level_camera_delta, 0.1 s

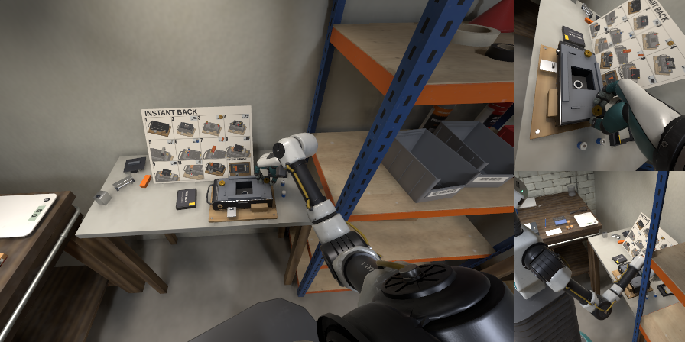R 36 597 530, 1 100 1, -87 1 49, 26, tips 15 26 125, 24 67 125, 6 68 125, -10 40 66, -21 39 59. Base. Head -26 46. Camera 1537, 0 72 69, 100 0 0

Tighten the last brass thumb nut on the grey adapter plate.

R501499501499445501499t500500500i500500500m500500500r500500500l500500500 B500500500
